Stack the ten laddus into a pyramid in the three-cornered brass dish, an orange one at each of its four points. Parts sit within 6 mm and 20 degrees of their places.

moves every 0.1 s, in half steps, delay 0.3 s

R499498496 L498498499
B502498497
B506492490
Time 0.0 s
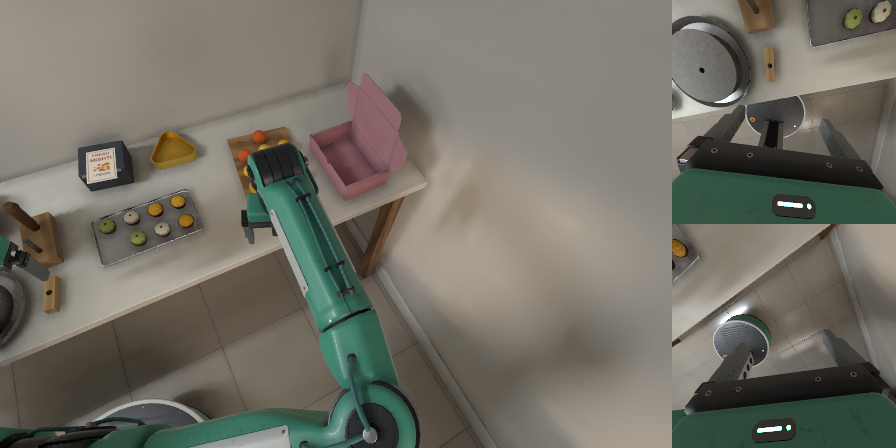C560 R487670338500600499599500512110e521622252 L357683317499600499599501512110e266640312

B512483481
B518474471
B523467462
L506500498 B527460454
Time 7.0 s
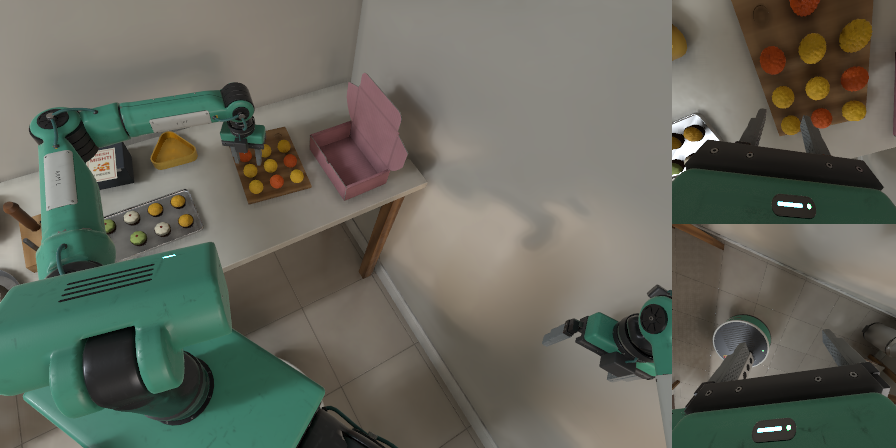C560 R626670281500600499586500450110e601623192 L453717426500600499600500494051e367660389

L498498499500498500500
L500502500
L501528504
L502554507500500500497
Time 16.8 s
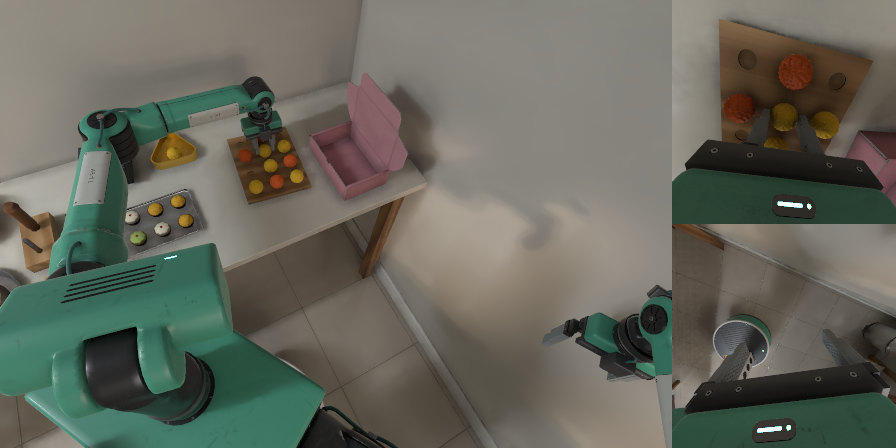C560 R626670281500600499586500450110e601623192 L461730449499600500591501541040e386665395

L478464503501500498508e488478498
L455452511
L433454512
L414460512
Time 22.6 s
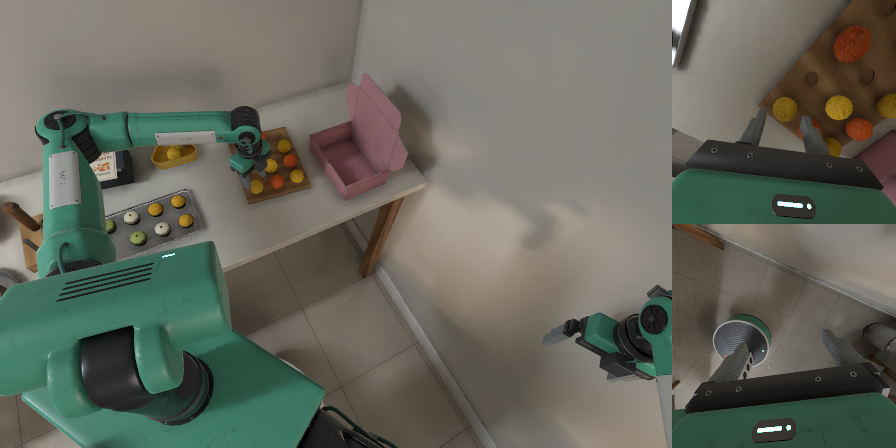C560 R626670281500600499586500450110e601623192 L458723413499600499558501582051e369661389

L500524500
L500508500
hold
hold
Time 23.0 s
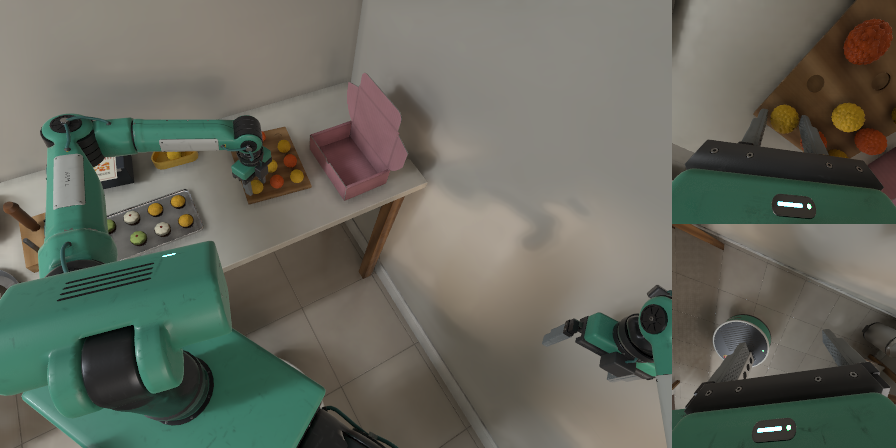C560 R626670281500600499586500450110e601623192 L458731413499600499558501582047e370664389

L498498499501500498497
L498498499501500498496
L499498497500500500497
hold
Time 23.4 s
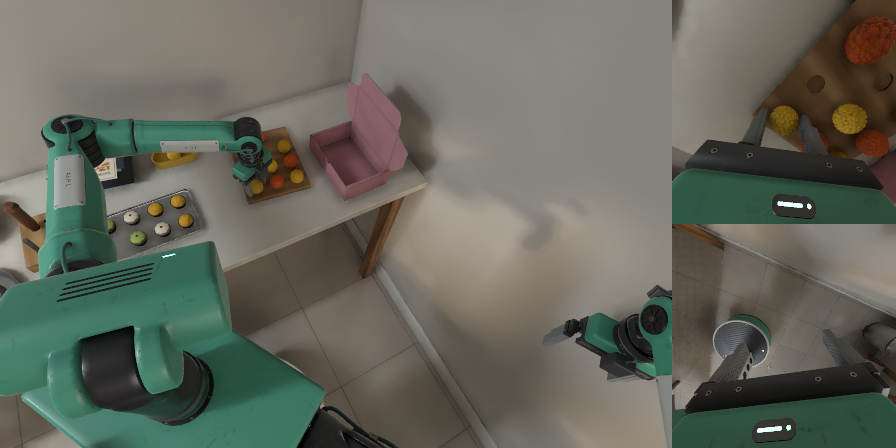C560 R626670281500600499586500450110e601623192 L458732413499600499558501582047e370665390

L498498499500500500497
hold
hold
hold
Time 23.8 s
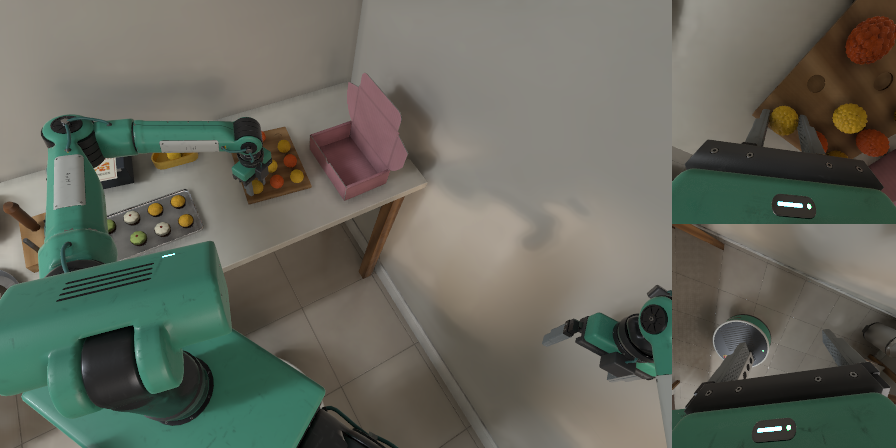C560 R626670281500600499586500450110e601623192 L458732413499600499558501582041e370665389

L489484503
L475470511
L450466524500498500500
L428470534500494500500
L411474541500488500500
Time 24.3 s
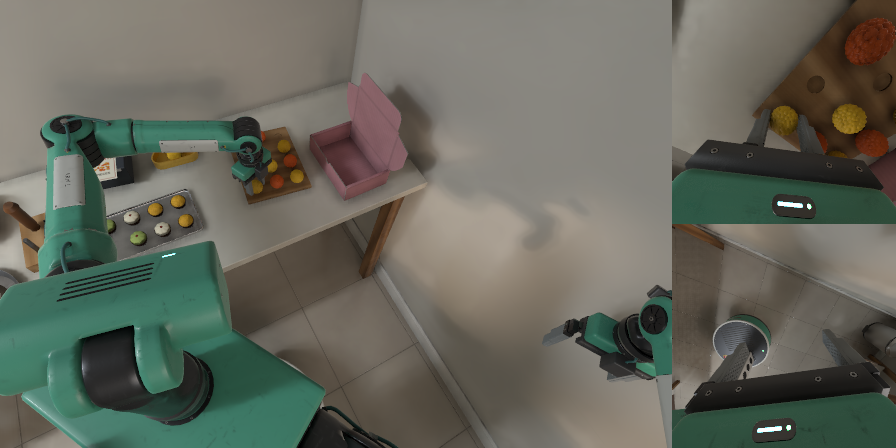C560 R626670281500600499586500450110e601623192 L458731413499600499558501582040e369664389

L406474544500482500500
L404474543500478500500
L405474541502476501500e452484468
L405472541502476501500e457482470
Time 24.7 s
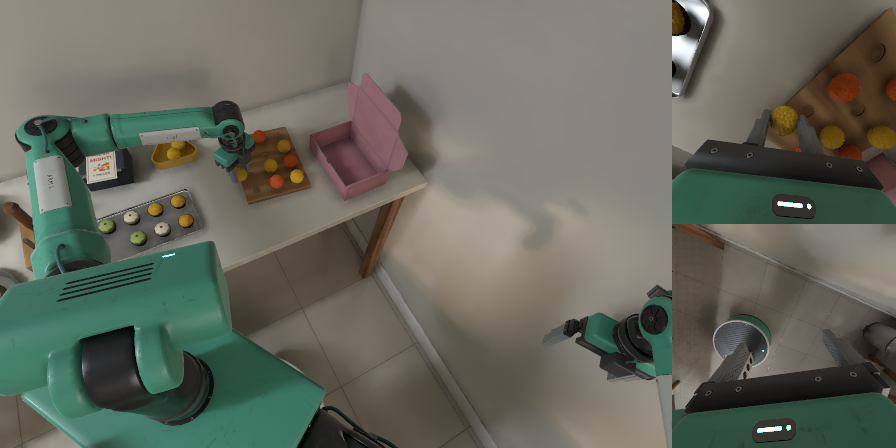C560 R626670281500600499586500450110e601623192 L444725420500600499554501584040e359662384

L404468543500476500500
L405472541500474500500
L407476542500474500500
L405490541502476501500
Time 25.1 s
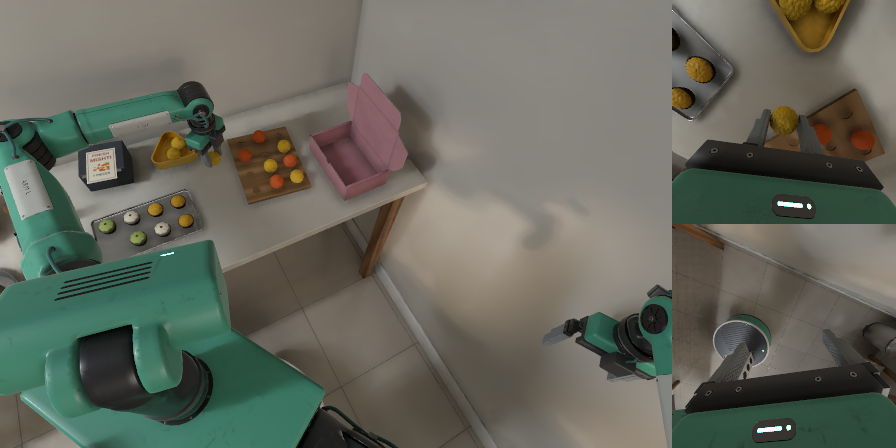C560 R626670281500600499586500450110e601622192 L424719429500600500539500592040e348658377

L405504541502478501500
L409518536500482500500
L419524531500484500500
L436522524502490501500
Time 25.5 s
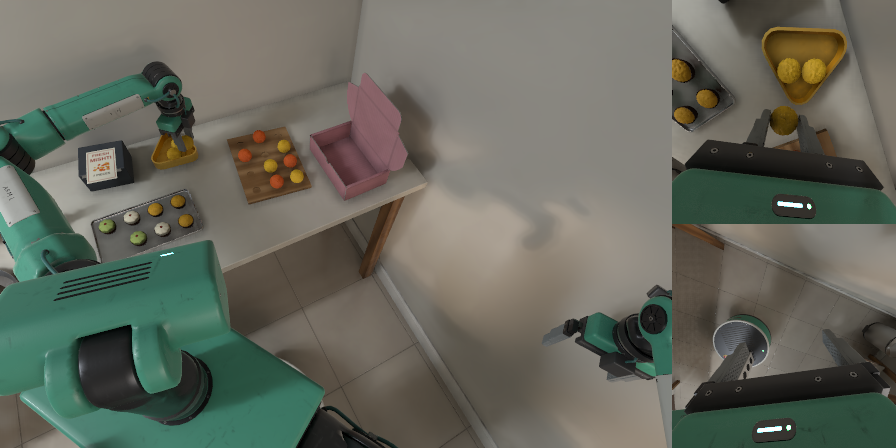C560 R626670281500600499586500450110e601622192 L407715437500600499524501597040e341657371

L453516516502494501500
L475508507
hold
hold
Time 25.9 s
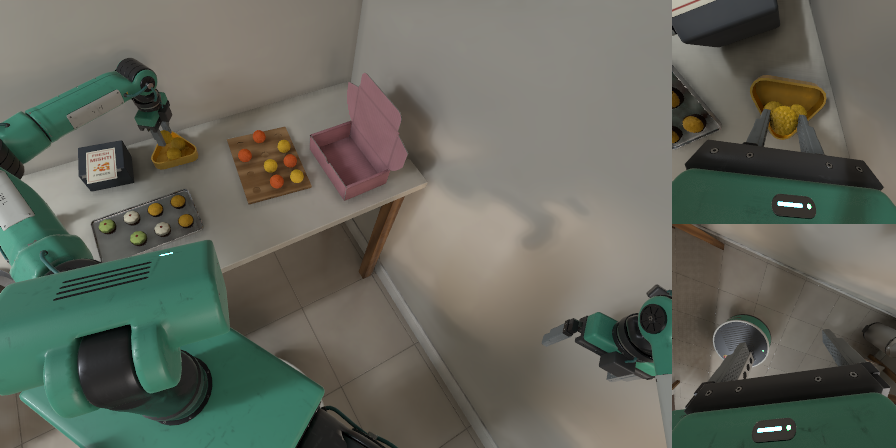C560 R625670281500600499586500450110e601622192 L387720445500600500510500599040e337658367

hold
hold
hold
L503498499
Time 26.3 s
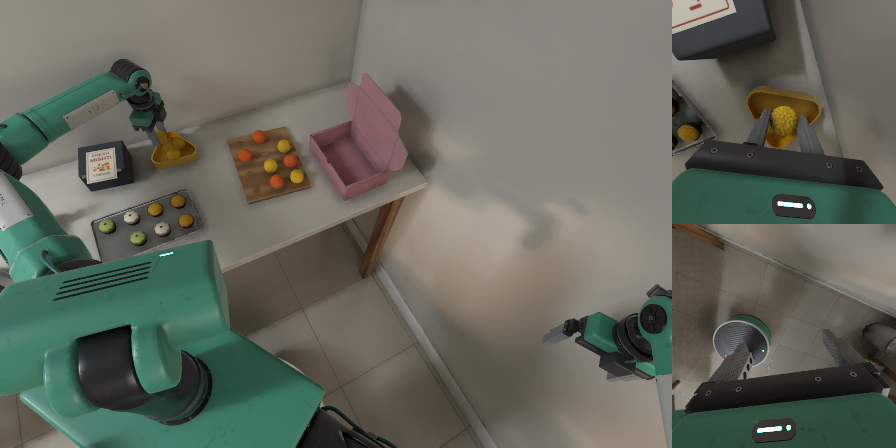C560 R625670281500600499586500450110e601622192 L384721447500600500509500600040e337658367

hold
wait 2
L499518497
L496540499
L496548499
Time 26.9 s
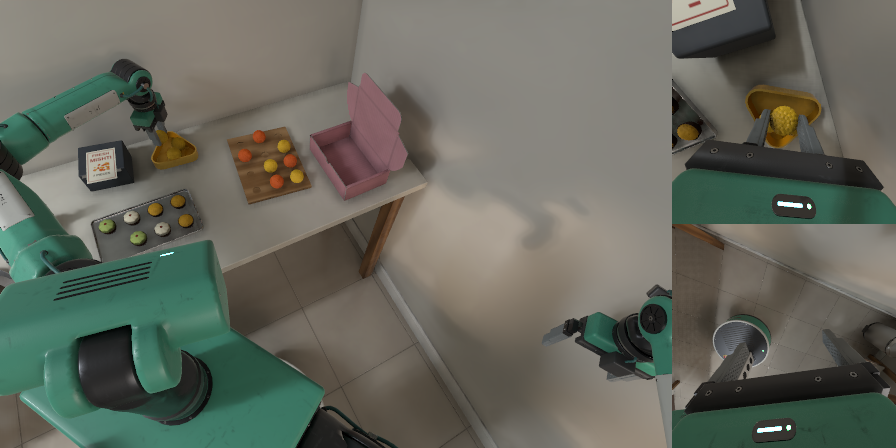C560 R626670281500600499586500450110e601622192 L385721447500600500509500600040e337658367

L498540499
L501528498
L501516498
L499506497
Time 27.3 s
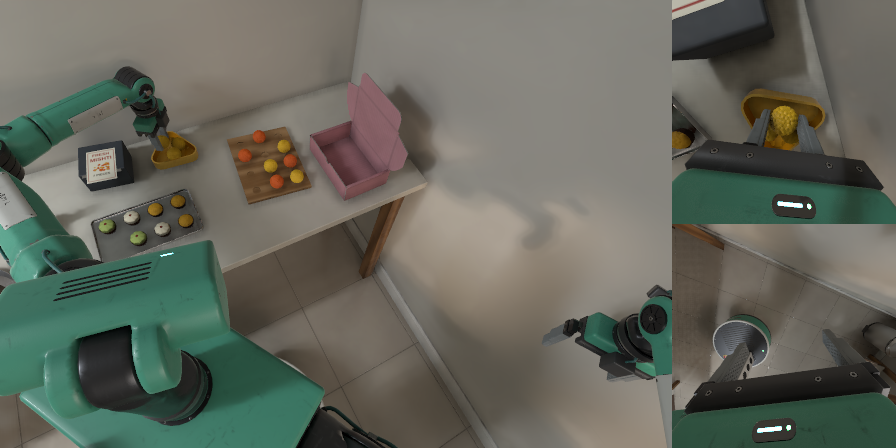C560 R625670281500600499586500450110e601622192 L384728447500600500509500600040e337660367

L499502497500500500511
hold
hold
hold
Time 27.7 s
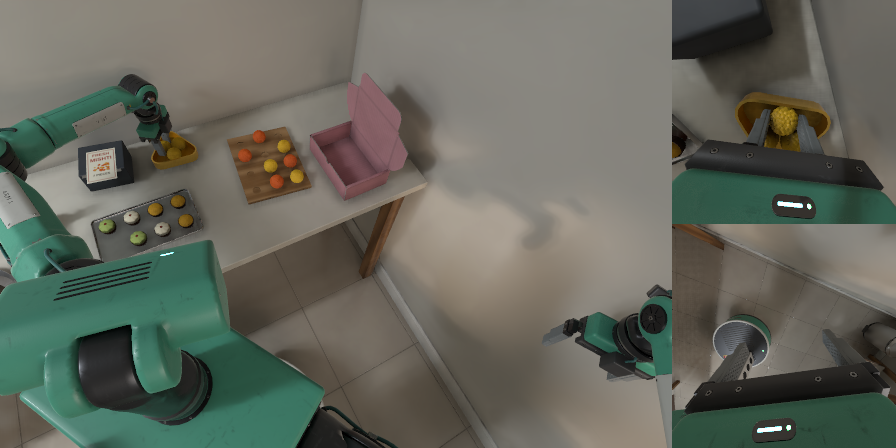C560 R626670281500600499586500450110e601622192 L384732447500600500509500600040e338661368

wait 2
L499478497
L503458497
L525448493500498500500e503484505
L550450487500494500500
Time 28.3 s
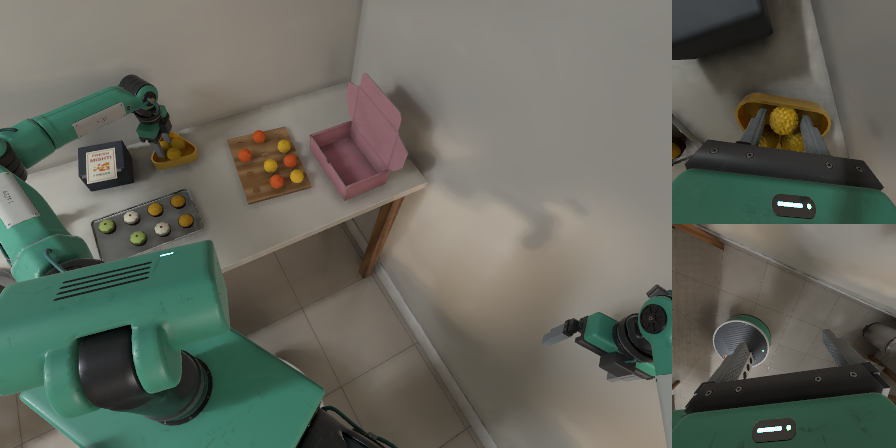C560 R625670281500600499586500450110e601622192 L384733447500600500509500600051e338661368

L574456484500486500500
L587466484500478500500
L597478487500474500500
L599488492500472500500
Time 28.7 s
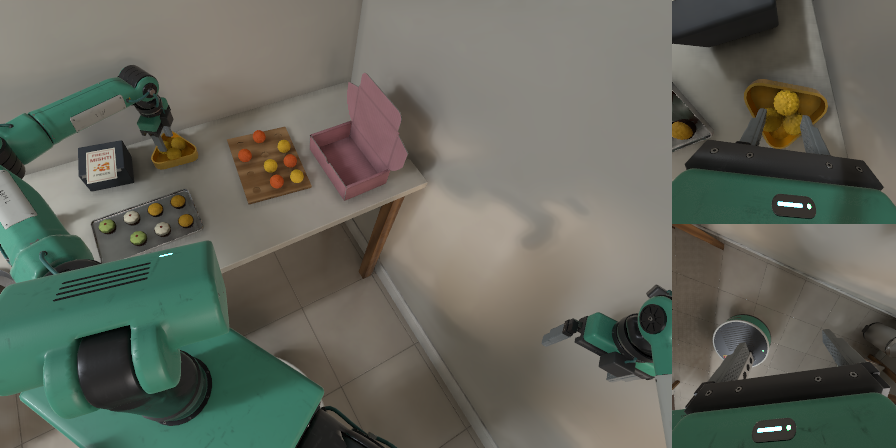C560 R625670281500600499586500450110e601622192 L390723445500600500507500600051e338658368

L599498494498470499500
L600506494498470499500
L600510496500470500500
L598510496501472498500
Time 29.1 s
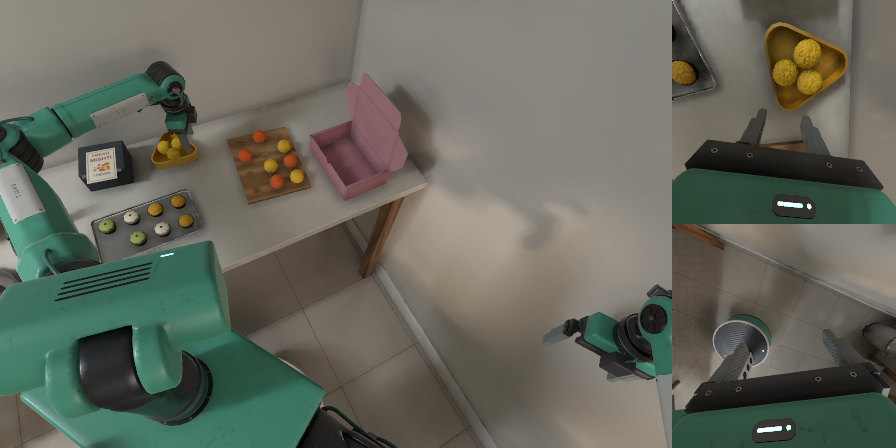C560 R626670281500600499586500450110e601622192 L406719443500600500492500600051e346658375

L592508496501476498500
L583506497500480500500e561498532
L568504499500488500500e553498525
L548500501501494498500
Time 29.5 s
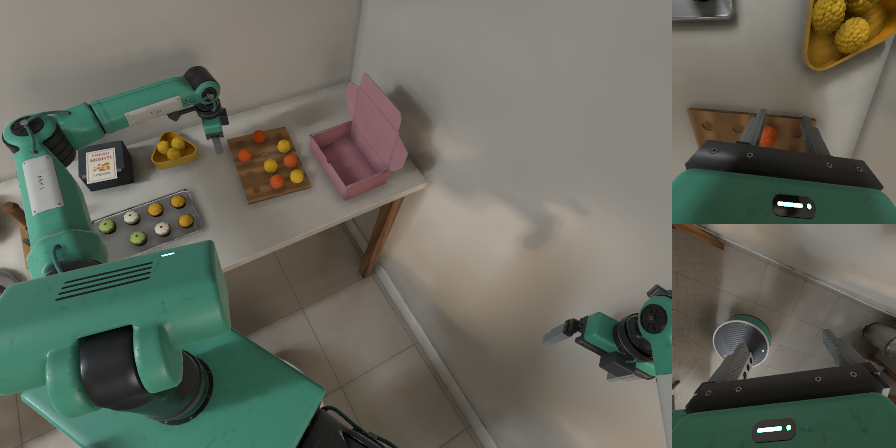C560 R626670281500600499586500450110e601622192 L431720443500600500468500595051e359660384

L525500500
hold
hold
hold
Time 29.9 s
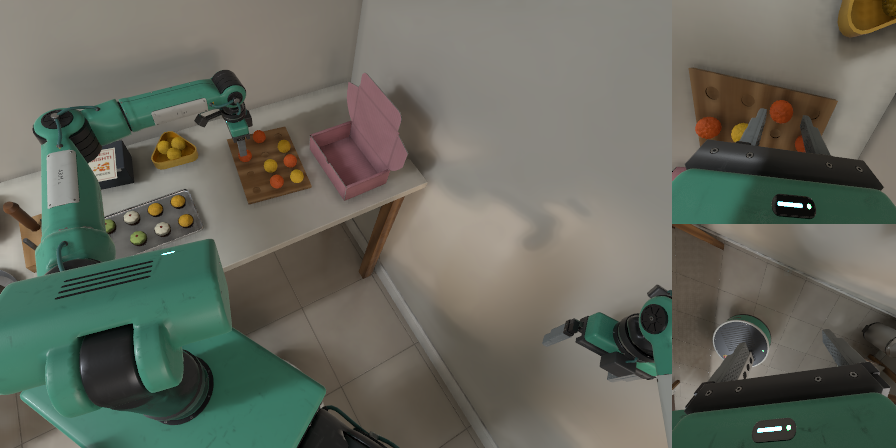C560 R626670281500600499586500450110e601622192 L445722443500600500458500591051e369660389

hold
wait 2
L496500499
hold
hold
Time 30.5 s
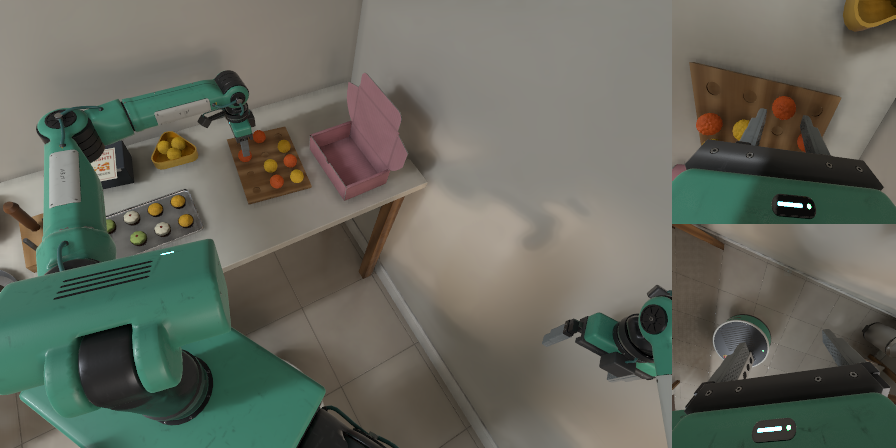C560 R626670281500600499586500450110e601622191 L447722443500600500458500591051e370661390

hold
L499520497500500500497
L499538497500500500496
L498538499
L500522500
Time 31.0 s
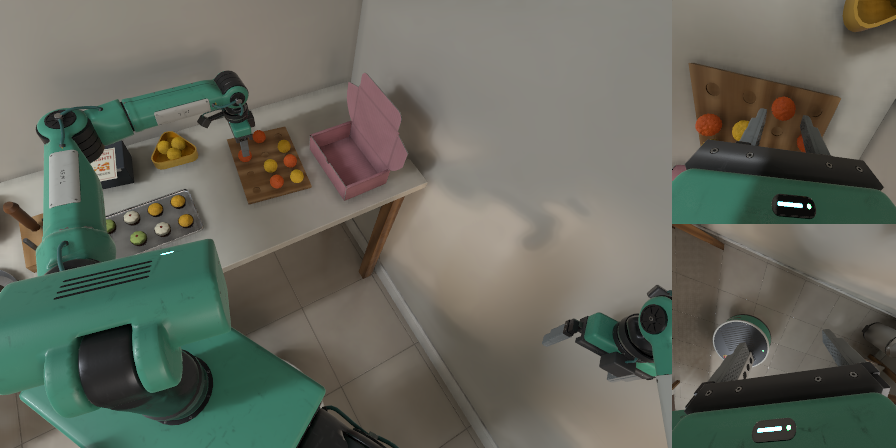C560 R626670281500600499586500450110e601622191 L446722443500600500458500591051e370661390

hold
L499500497
L498498499502500501497
hold
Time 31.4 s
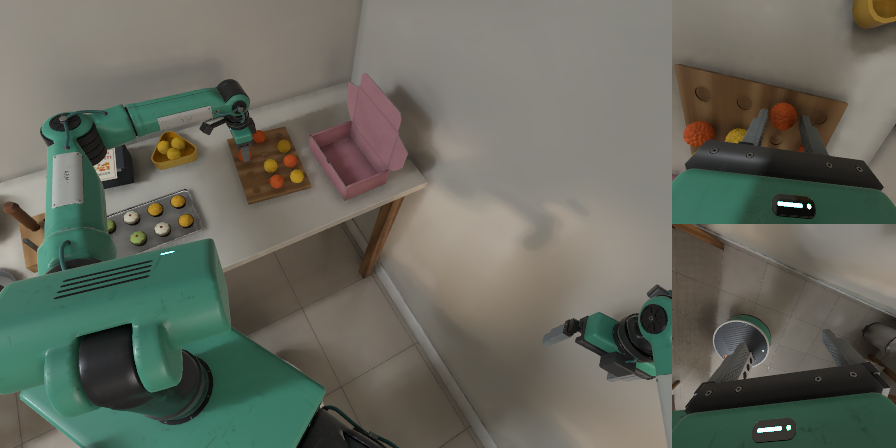C560 R626670281500600499586500450110e601622191 L446729443500600500458500591047e370663390

L498498499500500500497
L499498497
L499498497500500500497
hold
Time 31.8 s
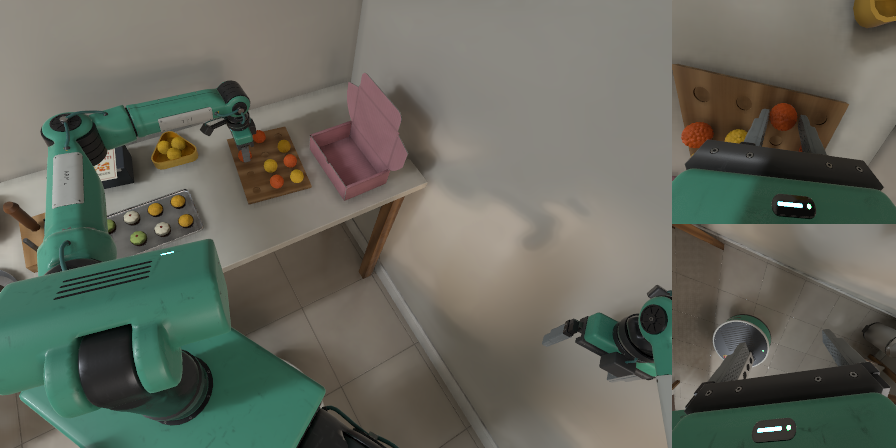C560 R626670281500600499586500450110e601622191 L446729443500600500458500591044e371663390

hold
hold
L486486498
L470476497
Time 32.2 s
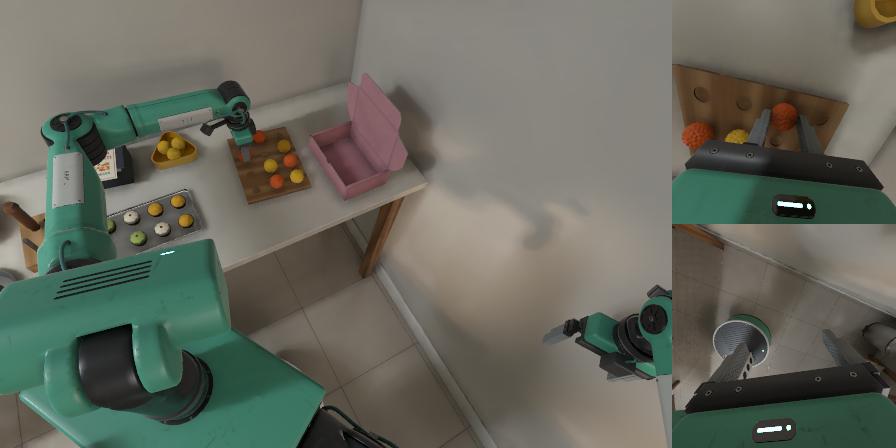C560 R626670281500600499586500450110e601622191 L446729443500600500458500591039e370663390

L439472493500494500500
L413474489500488500500
L397474486500480500500
L394472485500474500500
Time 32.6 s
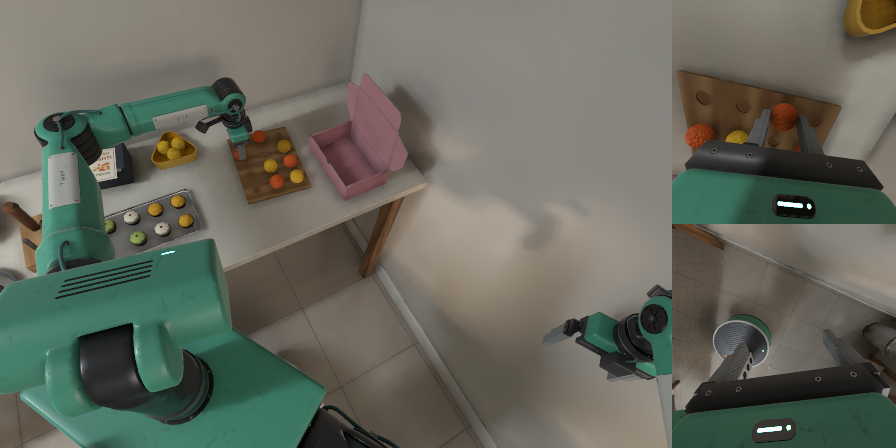C560 R626670281500600499586500450110e601622191 L442726443500600500458500591039e368662389

L392472484500468500500
L392472482498464499500
L391478480498464499500
L390484482500466500500
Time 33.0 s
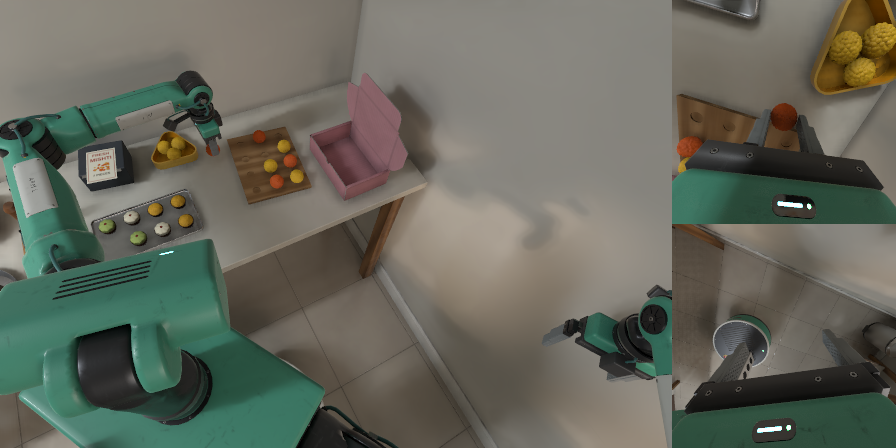C560 R625670281500600499586500450110e601622191 L424722440500600501447499584039e353660380

L397494488500470500500
L408502494500476500500
L425508499500484500500
L443508501499492502500
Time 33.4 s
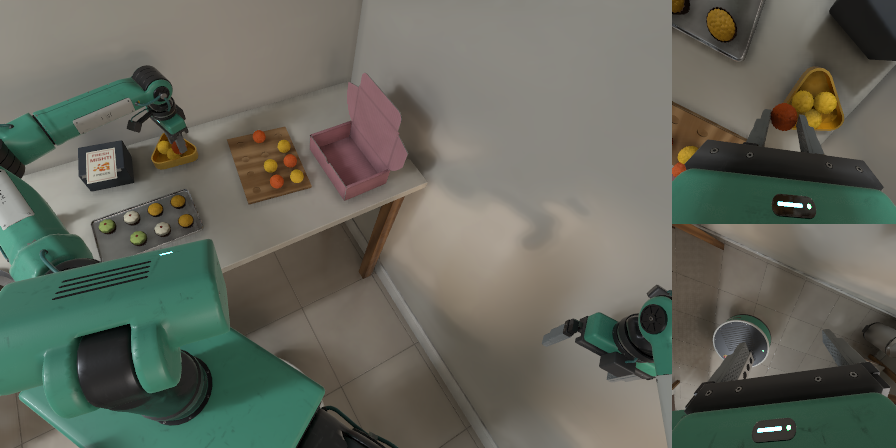C560 R625670281500600499586500450110e601622192 L398717436500600500425500566039e338658368

L470504501499496502500
hold
hold
L501498498
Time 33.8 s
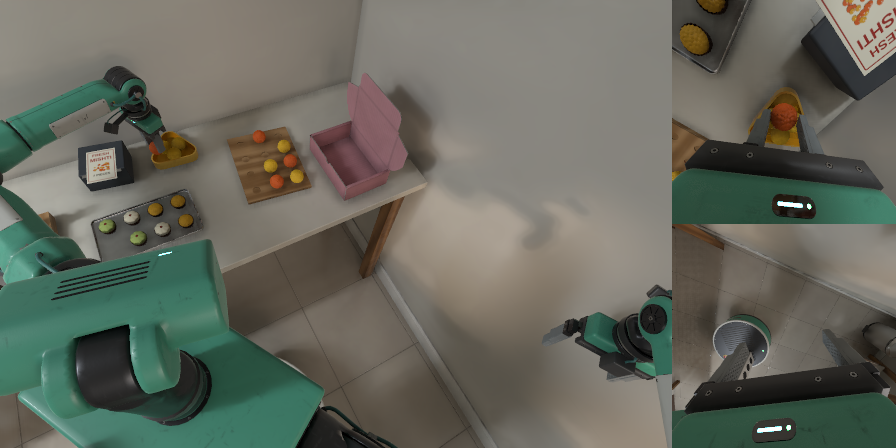C560 R625670281500600499586500450110e601622192 L384719436500600500418500558039e331657360

L501502498
L499518497
L499536496
L501542496
L501538498
